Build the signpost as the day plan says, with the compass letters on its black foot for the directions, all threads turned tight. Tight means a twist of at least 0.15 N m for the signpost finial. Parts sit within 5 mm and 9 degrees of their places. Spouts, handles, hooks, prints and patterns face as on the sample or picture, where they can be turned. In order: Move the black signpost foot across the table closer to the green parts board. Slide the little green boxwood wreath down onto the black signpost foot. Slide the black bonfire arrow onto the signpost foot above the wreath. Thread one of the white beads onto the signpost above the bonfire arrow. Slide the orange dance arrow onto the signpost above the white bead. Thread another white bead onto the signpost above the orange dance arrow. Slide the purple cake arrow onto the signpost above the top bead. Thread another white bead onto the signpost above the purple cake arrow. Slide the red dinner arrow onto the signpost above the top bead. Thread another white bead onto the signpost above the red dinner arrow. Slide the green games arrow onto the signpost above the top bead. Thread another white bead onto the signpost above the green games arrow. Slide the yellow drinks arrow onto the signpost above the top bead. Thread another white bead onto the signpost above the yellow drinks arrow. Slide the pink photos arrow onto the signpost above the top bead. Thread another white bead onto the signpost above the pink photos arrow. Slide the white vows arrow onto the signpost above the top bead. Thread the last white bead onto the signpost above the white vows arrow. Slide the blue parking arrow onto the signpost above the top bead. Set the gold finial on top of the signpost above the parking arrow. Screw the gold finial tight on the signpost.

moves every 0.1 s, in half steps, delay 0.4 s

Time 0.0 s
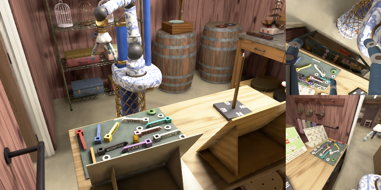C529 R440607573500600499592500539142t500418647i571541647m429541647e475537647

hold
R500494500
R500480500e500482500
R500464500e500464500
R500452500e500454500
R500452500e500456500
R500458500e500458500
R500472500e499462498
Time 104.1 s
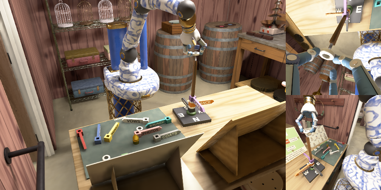C529 R559586516525586545407508537044t500458647i503505644m464520646e499533556

R498526501500500500500
R498524501
R502526499
R500532500
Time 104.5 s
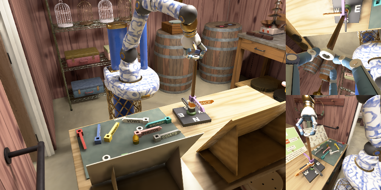C529 R560592516522586546407504537044t500458647i503505644m464520646e501534555

R500552500
R500572500
R500584500
R500590500
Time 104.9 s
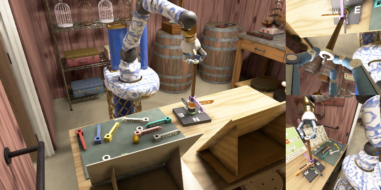C529 R559598516522586546407504537044t500458647i503505644m464520646e502534554

R500592500
R498590501
R497590500
R499588498
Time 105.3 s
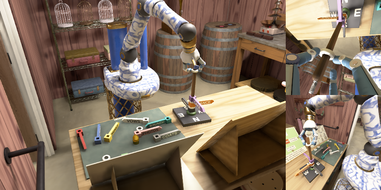C529 R560613516522586546407504537044t500458647i503505644m464520646e504537552

R500576500
R500560500
R498542501
R500528500
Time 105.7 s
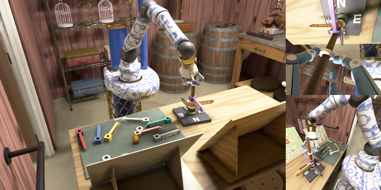C529 R559632516522586547407503537044t500458647i503505644m464520646e508541547

R500514500500500500500
hold
hold
hold
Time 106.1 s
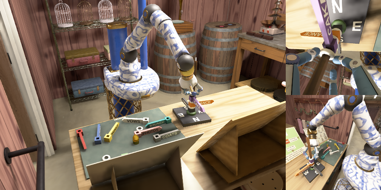C529 R560644516522586546407504537044t500458647i503505644m464520646e511544544

Rt500491501i502501500m502499500
hold
Rt500491500
Rt500493499i502502500
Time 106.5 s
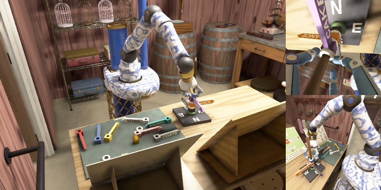C529 R560645516522586546407503537044t500458647i503505644m464520646e511545543

Rt500495499i503500500
Rt500498499i504500500
Ri504499500
Rt500501500i503500500
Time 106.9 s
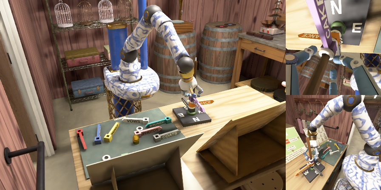C529 R560645516522586546407503537050t500448647i504506644m466519646e511545543

Ri503501500
Ri503501500
Ri504501500
Ri504502501
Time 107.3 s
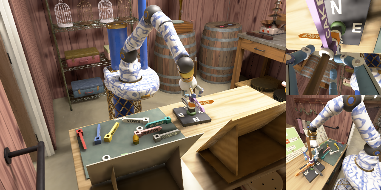C529 R560645516522586546407503537054t500446646i509506644m466519646e511545543

R499496496i512507503
R496484483
R488470466
R469464450498496501500
R449464444498492501500
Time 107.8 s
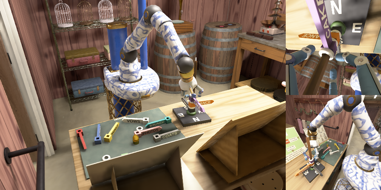C529 R560645516522586546407503537058t500446646i515509645m466519646e511545543

R424478449496486501500
R405494457496482501500
R395506464494482502500
R394510466494482502500
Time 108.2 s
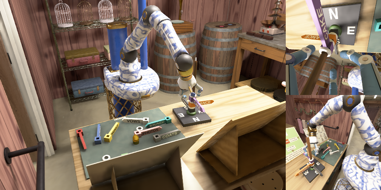C529 R554638507520586546406503535064t500446646i523513647m466519646e509545541

R394512468494480502500
R393512471494480502500
R393514474494480502500
R394516476494480502500
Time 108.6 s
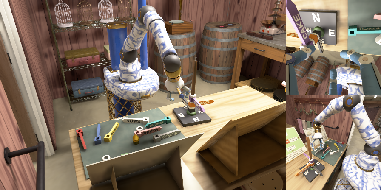C529 R533639498514588545403504523064t500446646i523513647m466519646e502544538

R394518476494480502500
R393518474494480502500
R394518476494480502500
R394520476494480502500
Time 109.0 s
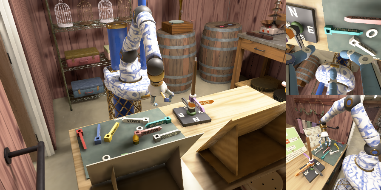C529 R511642492507590542400504508064t500446646i523513647m466519646e496544535

R394520476493480501500
R394520476494480499500
R396520477494480499500
R396522477493482501500
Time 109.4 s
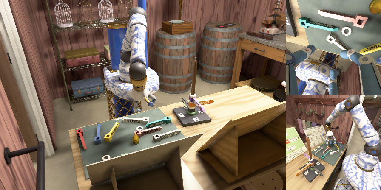C529 R488646487501592539400503494064t500446646i523513647m466519646e490545531

R393524477493482501500
R393524477493480501500
R396524477494480499500
R396526477494480499500
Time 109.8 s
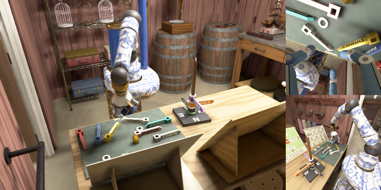C529 R466651481497594535402504480064t500446646i523513647m466519646e482548526

R394526478494480499500
R396528477492482499500
R398528477492482499500
R401528478494482499500
